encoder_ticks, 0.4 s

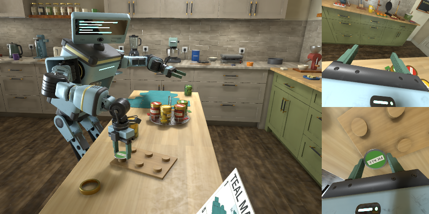R joints 120 59 -108 72 97 -76 -63, 558 -495 44, 0 0 -100, 96 -27 0, 65. L joints 109 65 -84 130 15 -67 -99, 590 278 251, 96 2 -27, 2 -100 0, 94. Torso joints 407. Base. Camera 1028 -1243 553, -35 88 -32, 93 37 1
3417,2723,816,2863,3148,1182,1327,65,3289,2785,1096,3525,2217,1284,926,94,407,0,0,2048

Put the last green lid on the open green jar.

3491,2733,859,2871,3146,1070,1329,61,3289,2784,1096,3524,2217,1284,926,94,407,0,0,2048
